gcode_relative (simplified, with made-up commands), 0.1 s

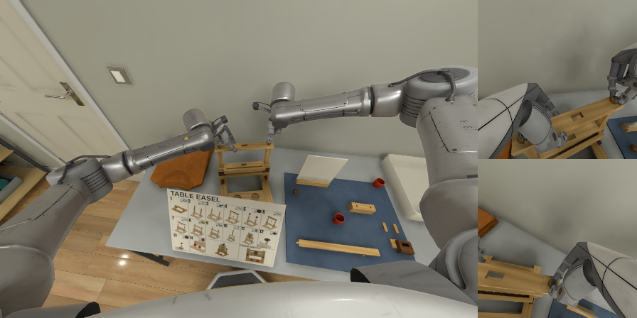R 658 -201 269, -33 13 -94, 87 -35 -35, 2, tips 16 37 133, 18 62 133, 7 47 75, -11 43 66. L 656 -45 249, -27 -52 -81, -96 9 26, 18, tips 15 -27 134, 16 -72 135, 7 -49 68, -11 -47 60. Base. Camera 133 -9 824, 61 -6 -79, -11 -99 0

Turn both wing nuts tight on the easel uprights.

T1 G91 G1 X0.0 Y0.6 Z0.4 A-1.6 B0.6 C-8.9 S0.0
T1 M100 (thumb) -0.1 -5.6 1.2
T1 M100 (index) -0.5 4.8 1.9
T1 M100 (ring) 0.0 1.0 -1.2
T2 G91 G1 X0.6 Y-0.5 Z-0.3 A0.0 B0.0 C0.0 S3.0
